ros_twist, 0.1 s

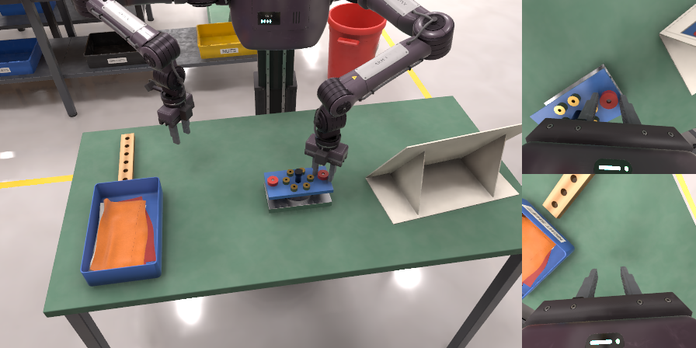R 322 -306 1020, 0 1 -100, -87 49 1, 42. L 435 111 949, -1 0 -100, 52 86 0, 39. Base. Camera 1329 -88 1872, -70 1 -72, 3 100 -1

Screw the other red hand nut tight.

right_twist: {linear: {x: 0.000, y: 0.000, z: 0.000}, angular: {x: 0.00, y: 0.00, z: 0.00}}
right_gripper: {position: 0.042}
left_twist: {linear: {x: 0.000, y: 0.000, z: -0.006}, angular: {x: 0.01, y: 0.01, z: 0.07}}
left_gripper: {position: 0.000}
cmd_vel: {linear: {x: 0.000, y: 0.000}, angular: {z: 0.00}}
